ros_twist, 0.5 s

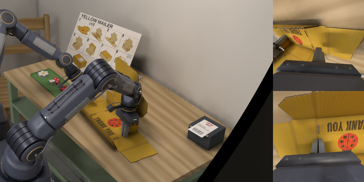R 537 -144 15, -8 1 -100, 9 100 0, 3. L 554 133 43, 36 -55 -75, 38 82 -42, 0. Base. Camera -441 -1342 1161, 56 65 -51, 78 -62 7

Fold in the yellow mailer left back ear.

right_twist: {linear: {x: 0.003, y: 0.001, z: 0.002}, angular: {x: 0.01, y: 0.16, z: 0.00}}
right_gripper: {position: 0.004}
left_twist: {linear: {x: 0.182, y: 0.028, z: -0.013}, angular: {x: -0.15, y: -0.18, z: -0.07}}
left_gripper: {position: 0.002}
cmd_vel: {linear: {x: 0.000, y: 0.000}, angular: {z: 0.000}}
